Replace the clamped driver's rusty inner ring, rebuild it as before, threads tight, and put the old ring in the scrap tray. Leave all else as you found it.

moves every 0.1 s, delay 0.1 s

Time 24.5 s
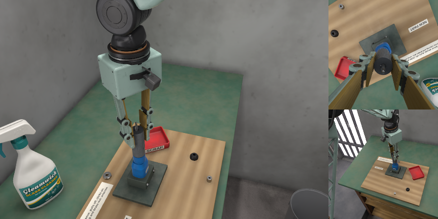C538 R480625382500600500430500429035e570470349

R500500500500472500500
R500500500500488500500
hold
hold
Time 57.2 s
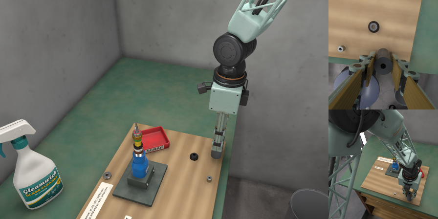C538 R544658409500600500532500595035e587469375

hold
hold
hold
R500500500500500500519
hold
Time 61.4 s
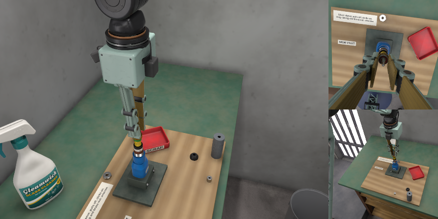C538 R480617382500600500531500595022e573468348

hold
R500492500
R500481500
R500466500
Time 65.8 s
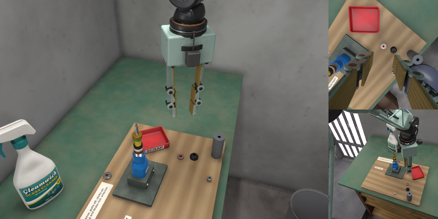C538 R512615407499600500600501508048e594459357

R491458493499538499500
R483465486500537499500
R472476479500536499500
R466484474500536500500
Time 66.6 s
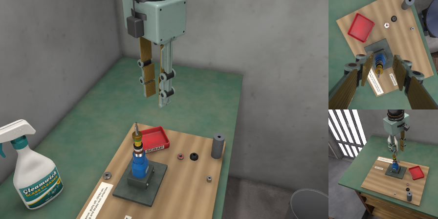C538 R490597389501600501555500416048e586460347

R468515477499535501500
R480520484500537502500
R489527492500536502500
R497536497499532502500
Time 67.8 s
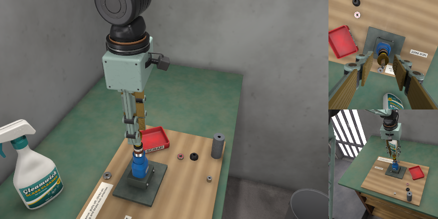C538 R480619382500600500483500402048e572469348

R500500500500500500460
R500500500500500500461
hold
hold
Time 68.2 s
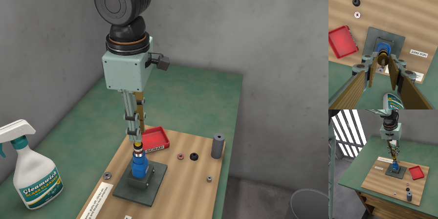C538 R480620382500600500483500402025e572469348

R500500500500498500500
R500500500500486500500
R500500500499470500500
R500500500499461500500
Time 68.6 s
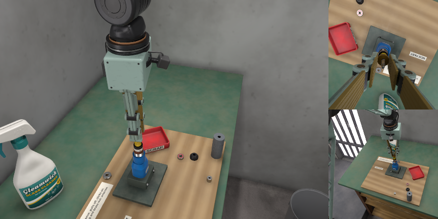C538 R480620382500600500504500400025e572469348

R500500500500459500500
R500500500500459500500
R500500500500459500500
R500499500500459500500
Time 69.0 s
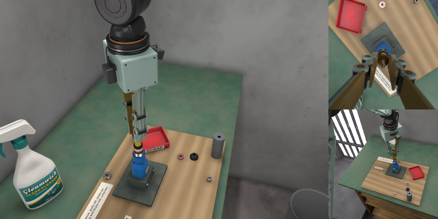C538 R480620382500600500566500425025e572469348

R500499500500458500500
R500499500500458500500
R500499500500459500500
R500499500500459500500
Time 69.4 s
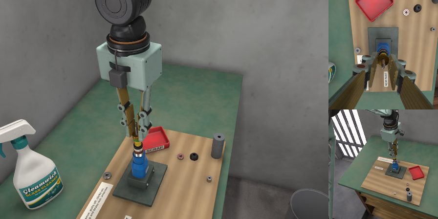C538 R480620382500600500597500476025e572469348

R500499500500459500500
R500499500500459500500
R500499500500459500500
R500499499500459500500
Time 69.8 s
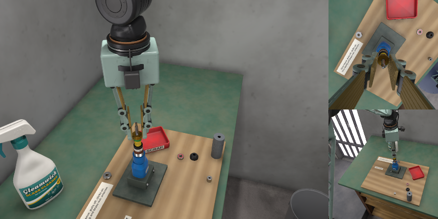C538 R480619382500600500593500536025e572469348

R500499499500459500500
R500499500500459500500
R500499500500458500500
R500499500500458500500
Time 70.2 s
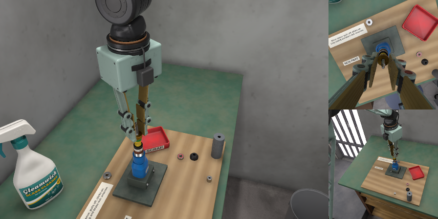C538 R480619382500600500556500583025e572469348

R500499500500459500500
R500499500500459500500
R500499500500459500500
R500499500500459500500
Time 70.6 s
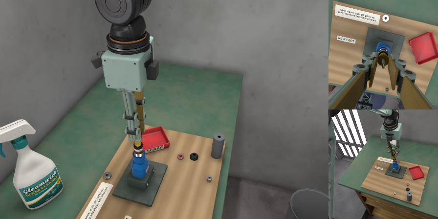C538 R480619382500600500506500600025e572469348

R500499500500459500500
R500499500500458500500
R500499500500459500500
R500499500500459500500
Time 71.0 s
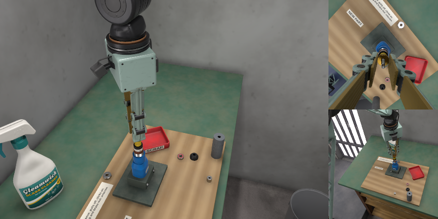C538 R480619382500600500448500586025e572469348

R500499500500459500500
R500499500500459500500
R500499500500459500500
R500499500500458500500
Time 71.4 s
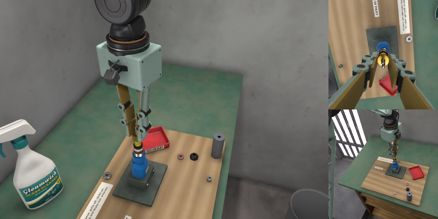C538 R480619382500600500409500541025e572469348

R500499500500459500500
R500499500500459500500
R500499500500459500500
R500499500500458500500
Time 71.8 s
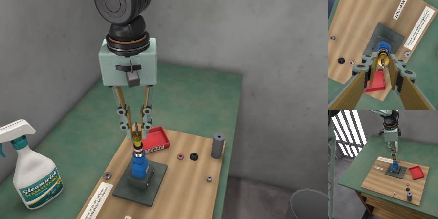C538 R480619382500600500402500481025e572469348

R500499500500459500500
R500499500500459500500
R500499500500459500500
R500499500500460500500
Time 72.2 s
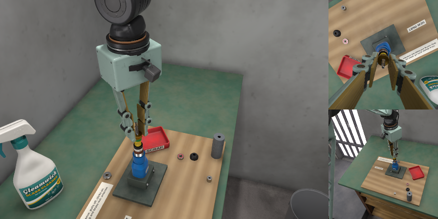C538 R480619382500600500430500429025e572469348

R500499500500472500500
R500499500500488500500
hold
hold
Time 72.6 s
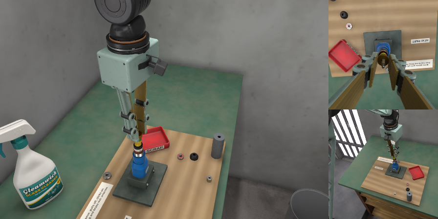C538 R480619382500600500450500413025e572469348

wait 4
R500498500500501500511
R500498500500504500500
R500499500500518500500
R500501500500532500500
R500501500500540500500
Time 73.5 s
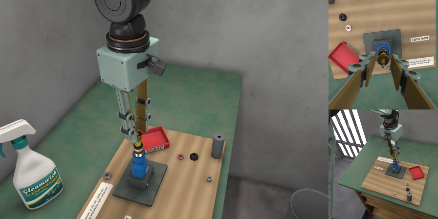C538 R480619382500600500436500424036e572469348

R500500500500541500500
R500500500500541500500
R500500500500541500500
R500500500500541500500
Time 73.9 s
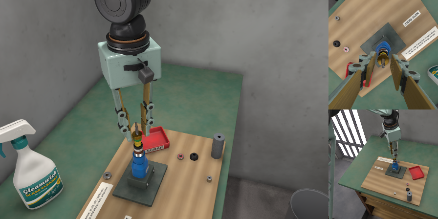C538 R480619382500600500404500474036e572469348

R500500500500541500500
R500500500500541500500
R500500500500541500500
R500500500500541500500
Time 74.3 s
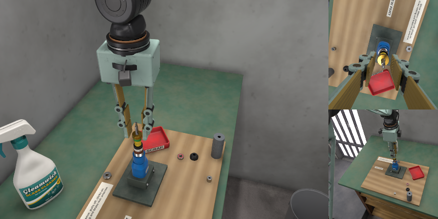C538 R480619382500600500408500540036e572469348

R500500500500541500500
R500499500500541500500
R500500500500542500500
R500500500500542500500
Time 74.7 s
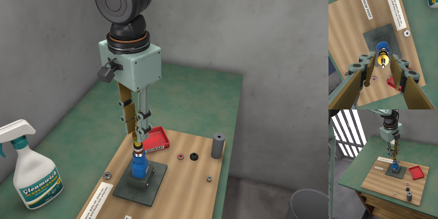C538 R480619382500600500441500581036e573468348

R500500500500541500500
R500500500500541500500
R500500500500541500500
R500500500500541500500
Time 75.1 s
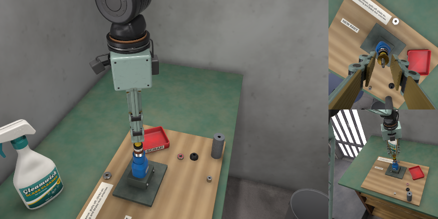C538 R480619382500600500506500600036e572468348

R500500500500541500500
R500500500500541500500
R500500500499541500500
R500500500499541500500
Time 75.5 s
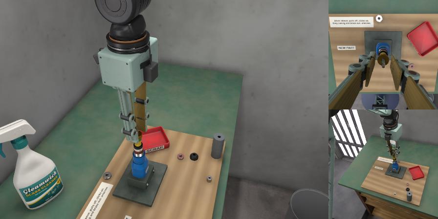C538 R480619382500600500556500583036e572469348

R500500500500541500500
R500500500500541500500
R500500500500541500500
R500500500500541500500
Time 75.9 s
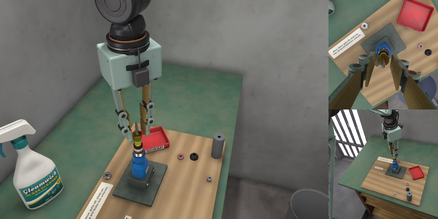C538 R480619382500600500593500536036e572469348

R500500499500541500500
R500500500500541500500
R500500501500541500500
R500500500500541500500
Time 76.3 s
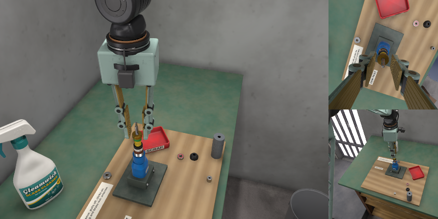C538 R480619382500600500597500477036e572469348

R500500500500541500500
R500500500500541500500
R500500500500541500500
R500500500500541500500
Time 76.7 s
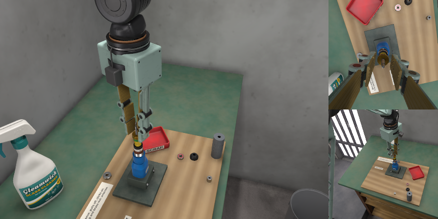C538 R480619382500600500567500425036e572469348

R500500500500541500500
R500500500500541500500
R500500500500541500500
R500500500500538500500
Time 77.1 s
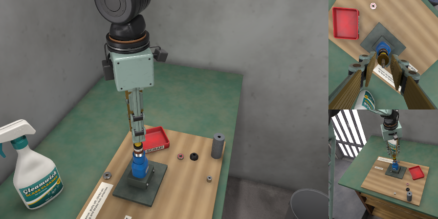C538 R480619382500600500512500401036e572469348

R499500500500524500500
R500500500500509500500
hold
R500500500
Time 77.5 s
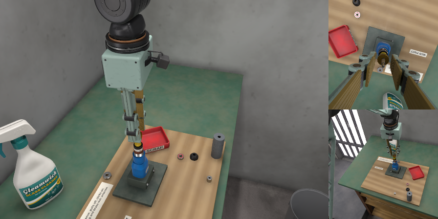C538 R480619382500600500483500402036e572469348

R500500500500500500464
R500500500500499500500
R500500500500496500500
R500500500500482500500
R500500500500468500500
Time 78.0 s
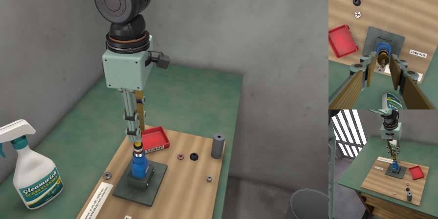C538 R480619382500600500488500401027e572469348

R500500500500460500500
R500500500500458500500
R500500500500458500500
R500500500500459500500
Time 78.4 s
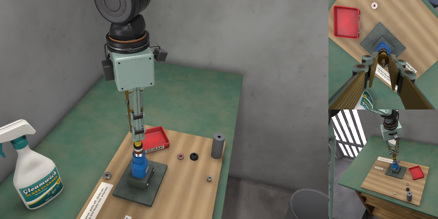C538 R480619382500600500544500410025e572469348

R500500500500459500500
R500500500500459500500
R500500500500459500500
R500500500500459500500
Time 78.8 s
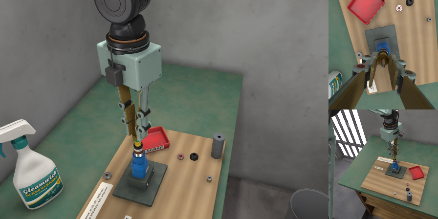C538 R480619382500600500591500458025e572469348

R500500500500459500500
R500500500500459500500
R500500500500459500500
R500500500500458500500
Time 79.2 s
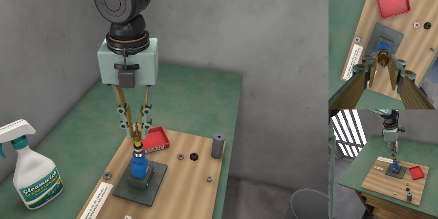C538 R480619382500600500600500510025e572469348

R500500500500459500500
R500500500500459500500
R500500500500459500500
R500500500500459500500
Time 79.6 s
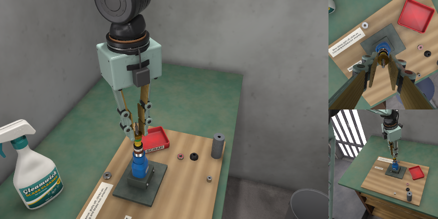C538 R480619382500600500576500565025e572469348

R500500500500459500500
R500500500500459500500
R500500500500459500500
R500500500500459500500
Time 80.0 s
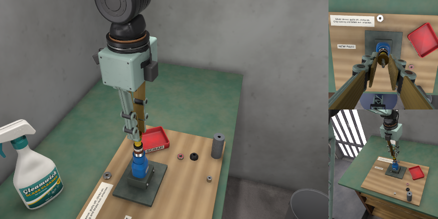C538 R480619382500600500526500597025e572468348

R500500500500458500500
R500499500500458500500
R500499500500459500500
R500499500500459500500
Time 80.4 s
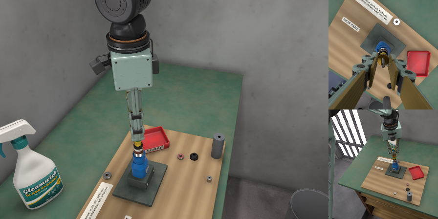C538 R480619382500600500465500594025e573468348

R500499500500459500500
R500499500500459500500
R500499500500459500500
R500499500500459500500
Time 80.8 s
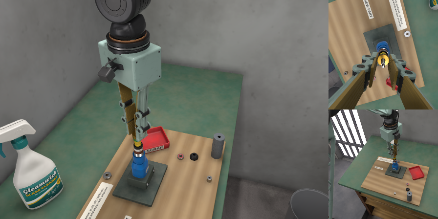C538 R480619382500600500418500557025e573468348

R500499500500459500500
R500499500500459500500
R500499500500459500500
R500499500500459500500
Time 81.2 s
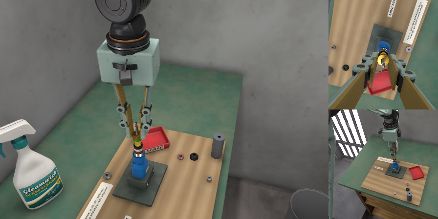C538 R480619382500600500400500501025e573468348

R500499500500459500500
R500499500500458500500
R500499500500458500500
R500499500500459500500
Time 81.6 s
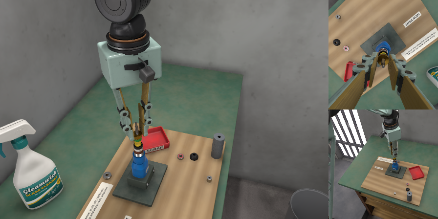C538 R480619382500600500418500443025e572469348

R500499500500462500500
R500499500500476500500
R500499500500491500500
hold
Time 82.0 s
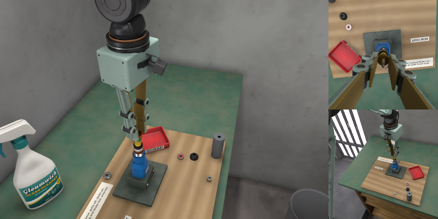C538 R480619382500600500450500413025e572469348

hold
R500499500500501500511
R500499500500504500500
R500500500500517500500
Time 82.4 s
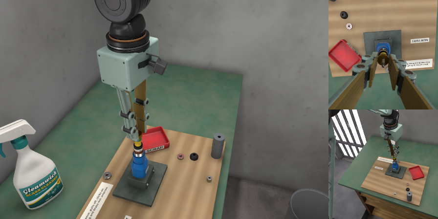C538 R480618382500600500448500415037e573468348

R500501500500532500500
R500501500500540500500
R500500500500542500500
R500500500500542500500
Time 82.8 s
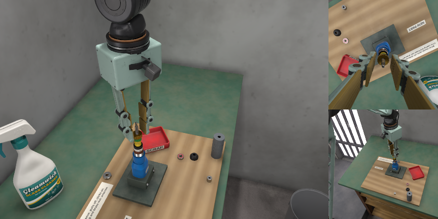C538 R480619382500600500409500459037e572469348

R500500500500541500500
R500500500500541500500
R500500500500541500500
R500500500500541500500
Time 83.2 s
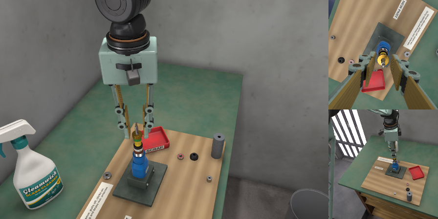C538 R480619382500600500401500511037e573468348

R500499500500541500500
R500499500500541500500
R500500500500541500500
R500501500500541500500
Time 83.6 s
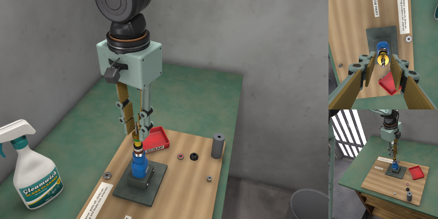C538 R480619382500600500430500571037e573468348

R500500500500541500500
R500500500500541500500
R500500500500541500500
R500500500500541500500
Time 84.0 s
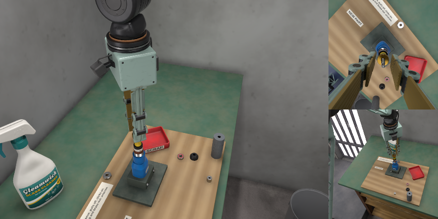C538 R480619382500600500476500597037e573468348

R500500500500541500500
R500500500500541500500
R500500500499541500500
R500500500499541500500
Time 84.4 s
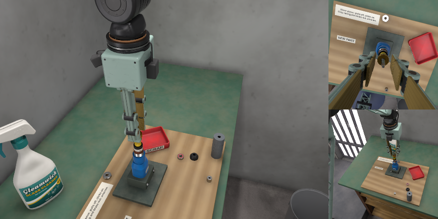C538 R480619382500600500535500594037e573468348

R500500500500541500500
R500500500500541500500
R500500500500541500500
R500500500500541500500
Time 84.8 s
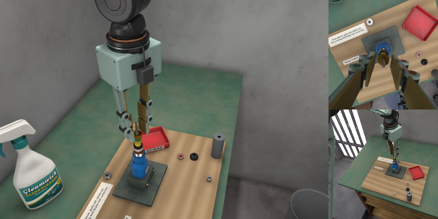C538 R480619382500600500582500557037e573468348

R500500499500541500500
R500500500500541500500
R500500500500541500500
R500500500500541500500
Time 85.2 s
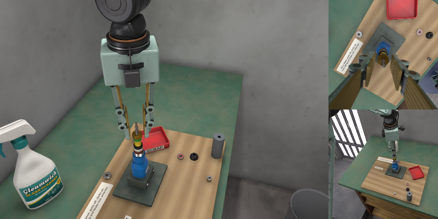C538 R480619382500600500600500500037e573468348

R500500500500541500500
R500500500500541500500
R500500500500541500500
R500500500500541500500
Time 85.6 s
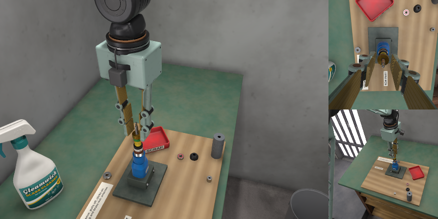C538 R480619382500600500582500443037e572468348

R500500500500541500500
R500500500500541500500
R500500500500541500500
R500500500500541500500
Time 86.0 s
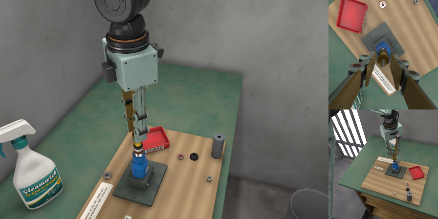C538 R480619382500600500535500406037e572469348

R500500500500541500500
R500500500500539500500
R500500500500525500500
hold
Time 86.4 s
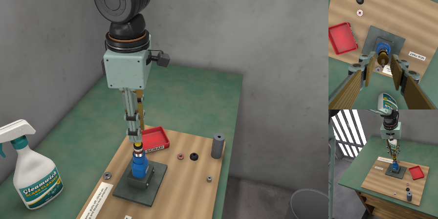C538 R480619382500600500483500402037e572469348

hold
hold
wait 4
R500501500500500500464
R500501500500496500500
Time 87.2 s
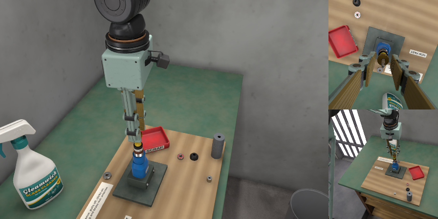C538 R480619382500600500483500401037e572469348

R500500500500482500500
R500499500500468500500
R500499500500460500500
R500499500500458500500
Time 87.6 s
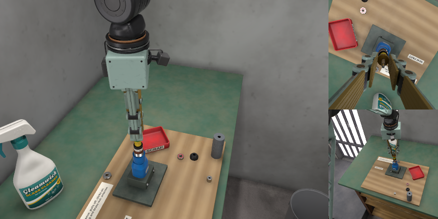C538 R480619382500600500515500401025e572469348

R500499500500459500500
R500499500500459500500
R500499500500459500500
R500499500500459500500
